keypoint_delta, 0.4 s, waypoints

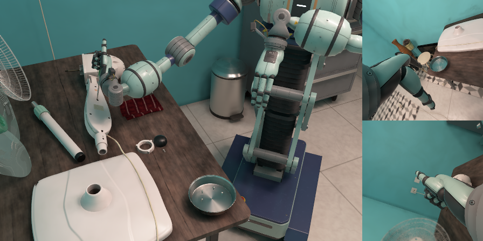R -354 708 1244, -87 -32 38, 38 7 92, 0, tips 69 93 80, 22 40 61, 5 39 59, -12 36 54. L 239 684 959, 0 100 0, 37 0 93, 96, tips 15 12 123, 21 -106 124, 4 -106 125, -13 -107 122. Camera 982, 0 64 77, 100 0 0

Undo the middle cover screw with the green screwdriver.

R499502501499501499499501499t495503500i500504496m500505494r500503495 L500500500
